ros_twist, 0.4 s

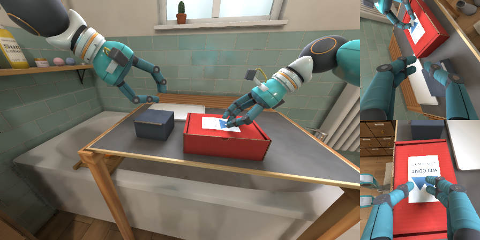R 539 -128 109, 11 65 -75, 99 -12 4, 22, tips 0 -20 146, 12 19 147, -12 19 146. L 518 90 195, 38 -66 -65, -45 48 -75, 14, tips 0 16 146, 12 -15 147, -12 -15 146. Base. Head 4 27. Camera 198 6 280, 89 6 -46, 7 -100 0

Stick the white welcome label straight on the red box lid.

right_twist: {linear: {x: 0.031, y: 0.058, z: 0.002}, angular: {x: 0.00, y: 0.00, z: 0.00}}
right_gripper: {position: 0.025}
right_thumb: {thumb_x: 0.000, thumb_y: 0.000, thumb_z: 0.000}
right_index: {index_x: 0.000, index_y: 0.000, index_z: 0.000}
right_middle: {middle_x: 0.000, middle_y: 0.000, middle_z: 0.000}
left_twist: {linear: {x: -0.002, y: 0.000, z: 0.001}, angular: {x: 0.00, y: 0.02, z: 0.00}}
left_gripper: {position: 0.014}
left_thumb: {thumb_x: 0.000, thumb_y: 0.000, thumb_z: 0.000}
left_index: {index_x: 0.000, index_y: 0.000, index_z: 0.000}
left_middle: {middle_x: 0.000, middle_y: 0.000, middle_z: 0.000}
cmd_vel: {linear: {x: 0.000, y: 0.000}, angular: {z: 0.000}}
head: {pan: 0.00, tilt: 0.00}
